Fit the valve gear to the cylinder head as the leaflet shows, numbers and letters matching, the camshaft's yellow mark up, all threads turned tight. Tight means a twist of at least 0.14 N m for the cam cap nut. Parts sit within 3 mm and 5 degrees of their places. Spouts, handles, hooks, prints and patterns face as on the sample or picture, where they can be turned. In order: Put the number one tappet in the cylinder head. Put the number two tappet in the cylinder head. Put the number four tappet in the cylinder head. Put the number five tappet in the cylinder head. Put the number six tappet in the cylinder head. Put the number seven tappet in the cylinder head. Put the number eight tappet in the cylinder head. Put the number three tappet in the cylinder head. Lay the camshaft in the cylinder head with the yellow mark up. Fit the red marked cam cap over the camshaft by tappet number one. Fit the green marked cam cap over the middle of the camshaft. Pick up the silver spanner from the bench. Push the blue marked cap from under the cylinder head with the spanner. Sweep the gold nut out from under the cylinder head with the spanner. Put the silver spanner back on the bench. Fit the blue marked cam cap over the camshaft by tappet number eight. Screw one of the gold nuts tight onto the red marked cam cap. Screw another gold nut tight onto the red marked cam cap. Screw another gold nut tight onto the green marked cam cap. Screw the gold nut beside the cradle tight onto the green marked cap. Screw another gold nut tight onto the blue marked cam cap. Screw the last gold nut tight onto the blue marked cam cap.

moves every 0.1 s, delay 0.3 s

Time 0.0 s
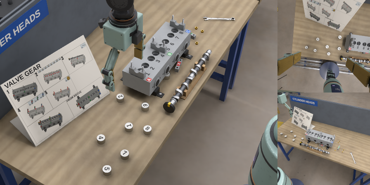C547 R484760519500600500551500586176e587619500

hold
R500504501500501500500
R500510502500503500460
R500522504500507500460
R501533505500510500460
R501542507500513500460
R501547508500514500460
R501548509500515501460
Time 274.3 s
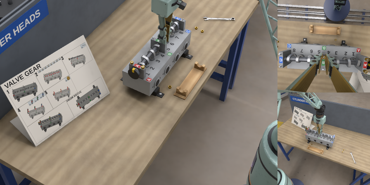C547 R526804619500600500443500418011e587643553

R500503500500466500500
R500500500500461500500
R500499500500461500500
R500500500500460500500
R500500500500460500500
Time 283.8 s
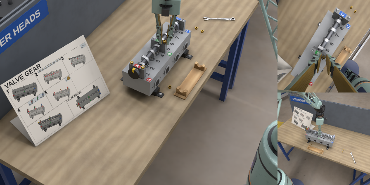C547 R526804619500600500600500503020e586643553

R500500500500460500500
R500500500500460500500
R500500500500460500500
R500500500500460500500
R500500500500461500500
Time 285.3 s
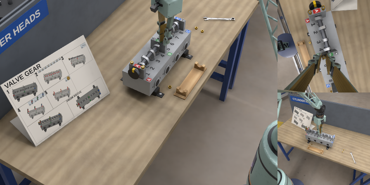C547 R526804619500600500432500573020e586643554

R500500500500466500480
R500500500500479500500
hold
R500500500500502500500
R500500500500512500500
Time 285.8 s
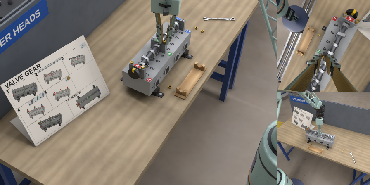C547 R526804619500600500401500513020e586643554

R500500500500527500500
R500500500500537500500
R500500500500540500500
R500500500500540500500
R500500500500540500500
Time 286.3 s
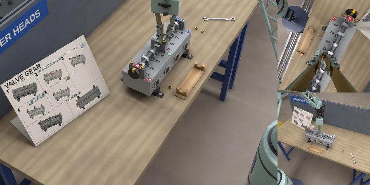C547 R526804619500600500407500537013e586643554

R500500500500540500500
R500500500500540500500
R500500500500540500500
R500500500500540500500
R500500500500540500500
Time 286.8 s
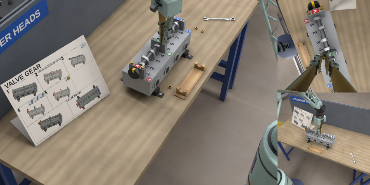C547 R526805619500600500460500591011e586643554

R500500500500540500500
R500500500500541500500
R500500500500540500500
R500500500500540500500
R500500500500540500500
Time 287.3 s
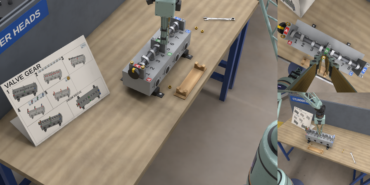C547 R526805619500600500535500594011e587643554

R500500500500540500500
R500500500500540500500
R500500500500540500500
R500500500500540500500
R500500500500540500500
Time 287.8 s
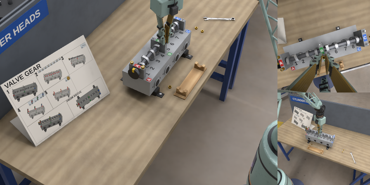C547 R526805619500600500590500543011e587643553

R500500500500541500500
R500500500500541500500
R500500500500540500500
R500500500500540500500
R500500500500540500500
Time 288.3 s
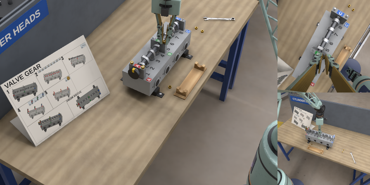C547 R526805619500600500595500468011e587643553

R500500500500540500500
R500500500500540500500
R500500500500540500500
R500500500500540500500
R500500500500541500500
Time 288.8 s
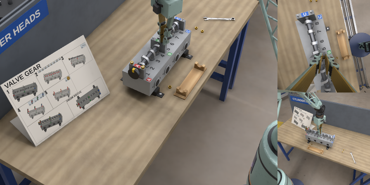C547 R526805619500600500553500415011e586643553

R500500500500541500500
R500500500500540500500
R500500500500538500500
R500500500500526500500
R500500500500510500500
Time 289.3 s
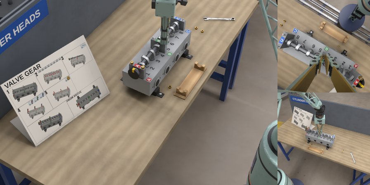C547 R526805619500600500470500405011e586643553

hold
hold
R500500500500497500510
R500500500500492500508
R500500500500479500500
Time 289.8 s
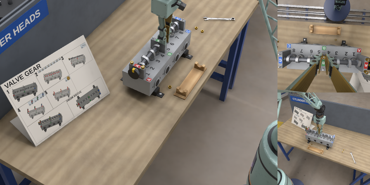C547 R526805619500600500443500418011e586643554

R500499500500467500500
R500499500500461500500
R500500500500460500500
R500501500500460500500
R500500500500460500500
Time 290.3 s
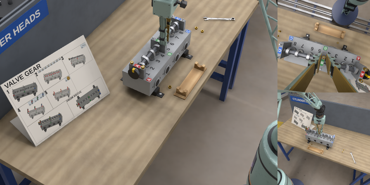C547 R526805619500600500477500403020e586643553

R500500500500460500500
R500500500499460500500
R500500500499460500500
R500500501500461500500
R500500500500461500500
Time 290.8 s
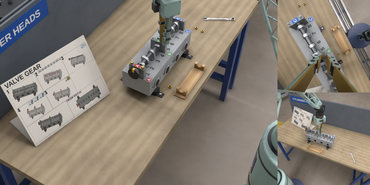C547 R526805619500600500551500414020e586643554

R500500500500461500500
R500500500500460500500
R500499500500460500500
R500500500500460500500
R500500500500461500500
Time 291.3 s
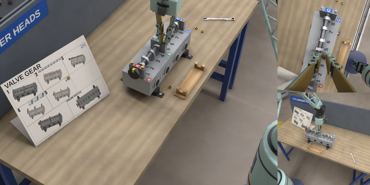C547 R526805619500600500596500473020e586643554

R500500500500461500500
R500500500500460500500
R500500500500460500500
R500500500500460500500
R500500500500461500500
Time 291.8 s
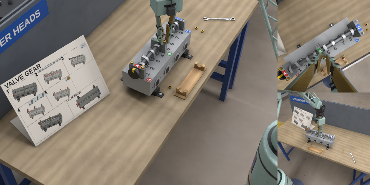C547 R526805619500600500592500540020e586643554

R500500500500461500500
R500500500500460500500
R500500500500460500500
R500500500500460500500
R500500500500460500500
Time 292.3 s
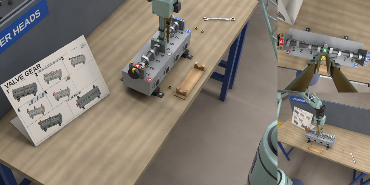C547 R526805619500600500531500595020e586643554

R500500500500461500500
R500499500500461500500
R500499500500460500500
R500500500500460500500
R500500500500460500500
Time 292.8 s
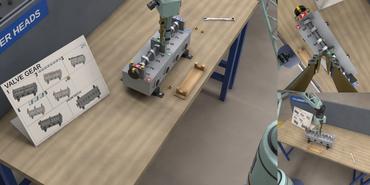C547 R526805619500600500457500590020e586643554

R500500500500460500500
R500500500500460500500
R500500500500467500480
R500500500500481500500
R500500500500493500500
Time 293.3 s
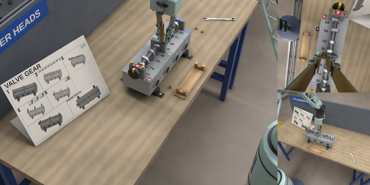C547 R526804619500600500406500535020e586643553

R500500500500501500500
R500500500500512500500
R500500500500527500500
R500500500500537500500
R500500500500540500500
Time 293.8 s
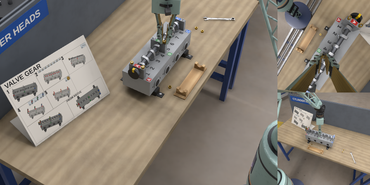C547 R526804619500600500401500514012e586643553

R500500500500540500500
R500500500500540500500
R500500500500540500500
R500500500500541500500
R500500500500540500500
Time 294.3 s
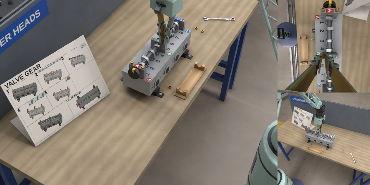C547 R526804619500600500434500575011e586643554

R499500500500540500500
R499500500500540500500
R499500500500540500500
R500500500500540500500
R500500501500540500500
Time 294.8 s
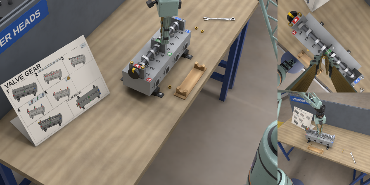C547 R526804619500600500505500600011e586643554

R500500501500540500500
R499500500500540500500
R499500500500540500500
R500500501500540500500
R500500501500540500500
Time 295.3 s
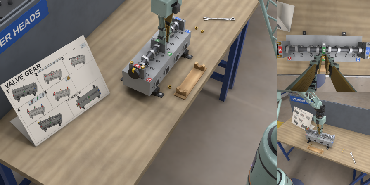C547 R526804619500600500573500568011e586643554

R500500501500540500500
R500500501500540500500
R500500501500540500500
R500500501500540500500
R500500501500540500500
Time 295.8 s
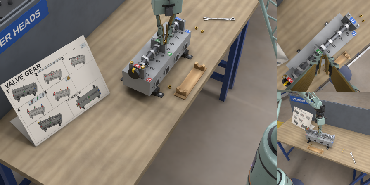C547 R526804619500600500600500498011e587643554

R500500501500541500500
R500500501500540500500
R500500501500540500500
R500500501500540499500
R500500501500540499500
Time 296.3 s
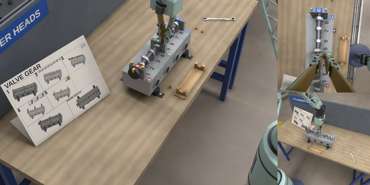C547 R526804619500600500576500435011e587643554

R500500500500540500500
R500500500501541500500
R500500500501540500500
R500500500500540500500
R500500500500539500500
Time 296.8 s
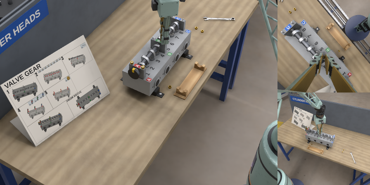C547 R525805619500600500501500400011e586643554

R500500500500526500500
R500500500500510500500
hold
hold
R500500500500497500510
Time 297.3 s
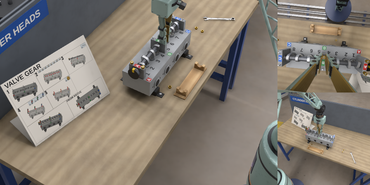C547 R525805619500600500443500418011e586643554

R500500500500492500508
R500500500500479500500
R500500500500466500500
R500500500500461500500
R500500500500461500500
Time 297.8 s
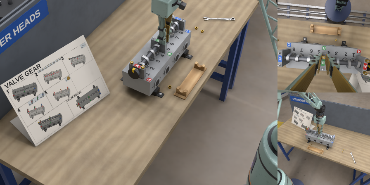C547 R525805619500600500447500415022e586643554

R500500500500460500500
R500500500500460500500
R500500500500460500500
R500500500500460500500
R500500500500460500500
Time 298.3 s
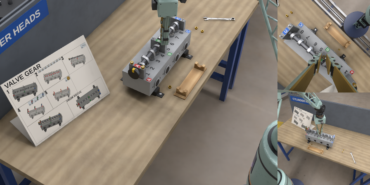C547 R525805619500600500523500403020e586643554

R500500500500461500500
R500500500500461500500
R500500500500460500500
R500500500500460500500
R500500500500460500500
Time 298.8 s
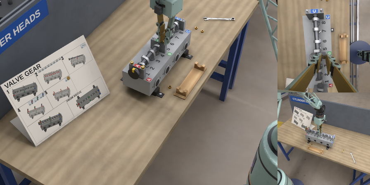C547 R525805619500600500584500445020e586643554

R500500500500460500500
R500500500500461500500
R500500500500461500500
R500500500500460500500
R500500500500460500500
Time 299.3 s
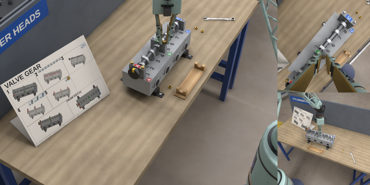C547 R525805619500600500598500519020e586643553

R500500500500460500500
R500500500500460500500
R500500500500460500500
R500500500500461500500
R500500500500461500500
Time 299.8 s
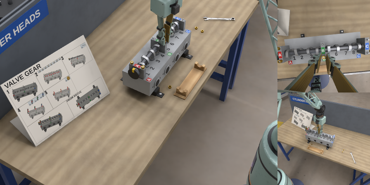C547 R525805619500600500558500582020e587643554

R500500500500460500500
R500500500500460500500
R500500500500460500500
R500500500500460500500
R500500500501461500500
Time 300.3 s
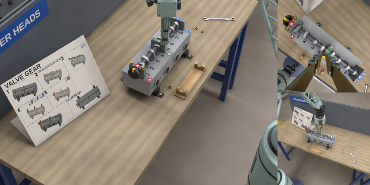C547 R525805619500600500486500599020e586643554

R500499500501461500500
R500499500500460500500
R500500500500460500500
R500501500500460500500
R500500500500467500480
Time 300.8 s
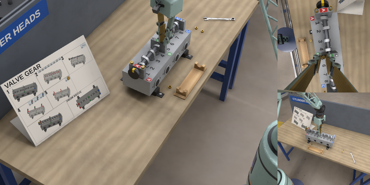C547 R525804619500600500421500562020e587643553

R500500500500480500500
hold
R500500500500502500500
R500500501500512500500
R500500500500527500500
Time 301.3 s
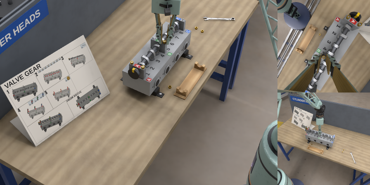C547 R526804619500600500400500510013e587643553

R500500500500538500500
R500500500500541500500
R500500500500540500500
R500500500500540500500
R500500500500540500500
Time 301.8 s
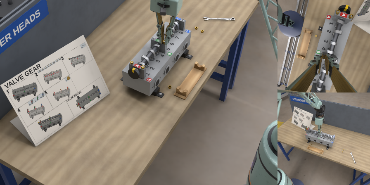C547 R526804619500600500411500545011e587643553

R500500500500540500500
R500500500500541500500
R500500500500541500500
R500500500500540500500
R500500500500540500500
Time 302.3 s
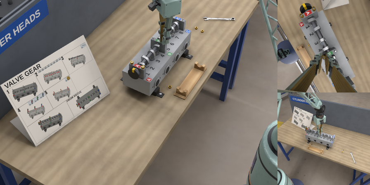C547 R526804619500600500475500597011e586643553

R500500500500540500500
R500500500500541500500
R500500500500541500500
R500500500500540500500
R500500500500540500500
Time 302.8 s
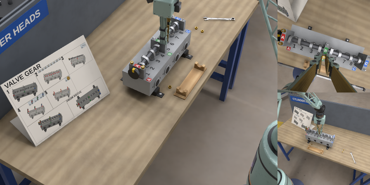C547 R526805619500600500543500590011e586643553

R500500500500540500500
R500500500500541500500
R500500500500541500500
R500500500500540500500
R500500500500540500500
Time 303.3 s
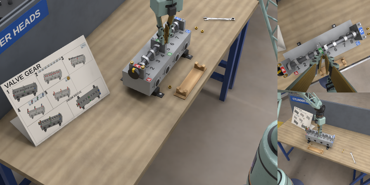C547 R526805619500600500596500527011e586643553

R500500500500540500500
R500500500500540500500
R500500500500541500500
R500500500500541500500
R500500500500541500500
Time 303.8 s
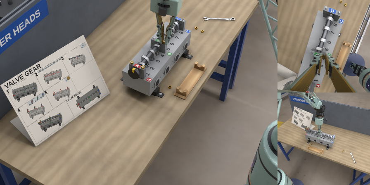C547 R526805619500600500588500452011e586643554

R500500500500540500500
R500500500500540500500
R500500500500541500500
R500500500500534500500
R500500500500518500500
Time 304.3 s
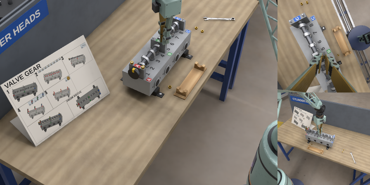C547 R526805619500600500529500404011e586643554

hold
hold
R500500500500502500510
hold
hold
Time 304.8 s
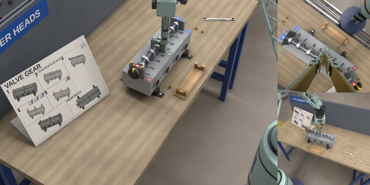C547 R526805619500600500493500400012e586643554

hold
hold
hold
R500495500
R500490500500499500508
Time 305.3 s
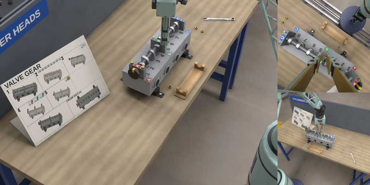C547 R526805619500600500491500400022e586643554

R500487499500496500500
R500488497500492500500
R501491495500488500500
R502494494500484500500
R502498494500482500500
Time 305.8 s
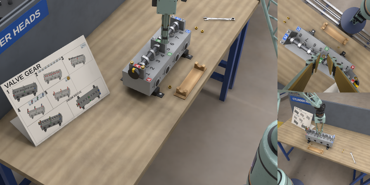C547 R526800619500600500498500400030e588641551

R501500494500481500500
R501501494500481500500
R502500493500481500500
R502500493499481500500
R502500494499481500500
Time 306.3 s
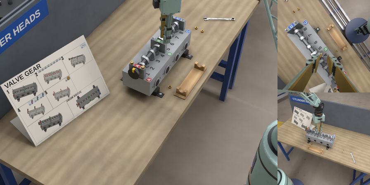C547 R526798615500600501531501405030e590639548

R502500494500482499500
R502499493500482499500
R501500493500481500500
R501501494500481500500
R502499493500482500500
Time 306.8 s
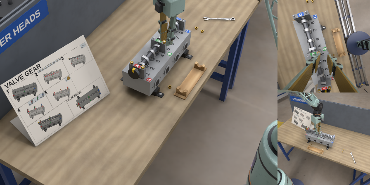C547 R527798612500600500560500420030e590639547

R501500493499482500500
R502502493499481500500
R501503494500481500500
R502504493500481500500
R502506493500482500500
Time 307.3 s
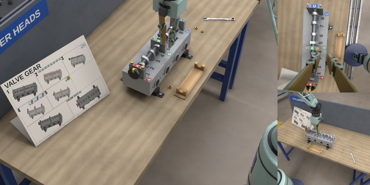C547 R528799608500600500586500450030e591637544

R501507494500482500500
R501507494500481500500
R502508494500481500500
R502507493499481500500
R502507493499481500500
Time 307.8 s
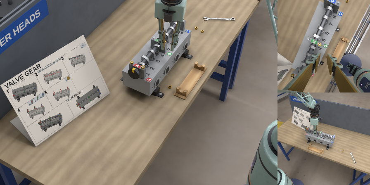C547 R529802604500600501599500484030e591637543

R501507494500482500500
R501508493500482500500
R502507493500481500500
R502507494500481500500
R502507493500481500500
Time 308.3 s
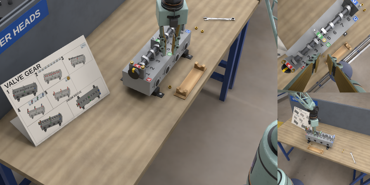C547 R530806601500600500598500520030e590637543

R501508493500482500500
R501507493500482500500
R502507494500481500500
R502507494500481500500
R502507493500482500500
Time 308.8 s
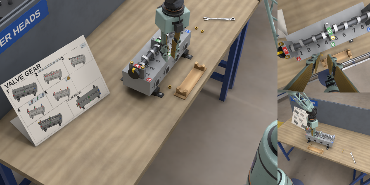C547 R531810597500600500585500553030e589638543

R501507493500482500500
R501508494500481500500
R502511494500481499500
R502514493500482500500
R501517494500483500500
